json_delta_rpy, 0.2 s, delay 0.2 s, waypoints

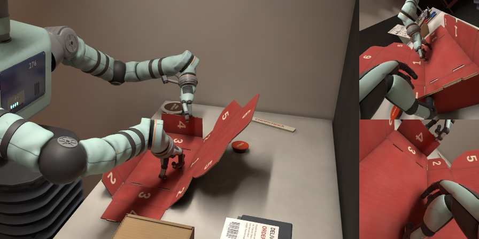R 477 111 805, 1 1 -100, 37 93 1, 38, tips 13 5 94, 12 75 96, 5 37 62. L 455 327 872, 8 -19 -98, -36 91 -21, 32, tips 18 -11 94, 13 -73 95, 5 -36 62. Base. Camera 783 -838 1467, -26 86 -44, 96 29 0

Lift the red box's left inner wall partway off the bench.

{"right": {"position": {"x": -0.4, "y": 1.5, "z": -12.9}, "rotation": {"roll": 0.8, "pitch": 0.1, "yaw": -0.3}, "grip": 0.29, "thumb": {"thumb_x": 7.0, "thumb_y": 8.0, "thumb_z": 2.0}, "index": {"index_x": 0.0, "index_y": -1.0, "index_z": 0.0}, "middle": {"middle_x": 0.0, "middle_y": 0.0, "middle_z": -0.7}}, "left": {"position": {"x": 0.8, "y": 52.8, "z": 0.3}, "rotation": {"roll": -0.3, "pitch": 0.1, "yaw": 0.0}, "grip": 0.43, "thumb": {"thumb_x": -4.5, "thumb_y": 3.1, "thumb_z": 1.7}, "index": {"index_x": 0.0, "index_y": 0.0, "index_z": -0.1}, "middle": {"middle_x": 0.0, "middle_y": 0.0, "middle_z": 0.3}}}
